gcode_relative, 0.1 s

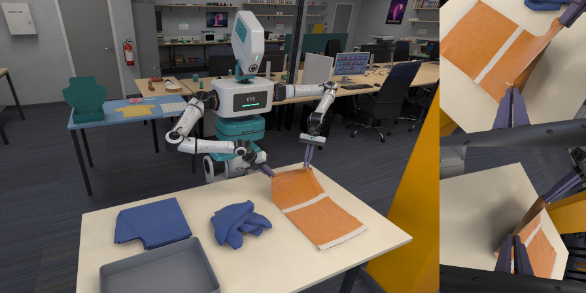R 387 10 902, 7 70 -71, 65 51 56, 6. L 380 240 904, 22 -26 -94, -69 -72 4, 4. Base. Camera 1303 -677 1635, -82 35 -46, 39 92 1

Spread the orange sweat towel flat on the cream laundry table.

T1 G91 G1 X-13.6 Y0.9 Z-12.4 A-1.4 B-0.7 C3.4 S7.3
T2 G91 G1 X-14.7 Y-0.1 Z-12.5 A0.2 B0.9 C-1.3 S0.0
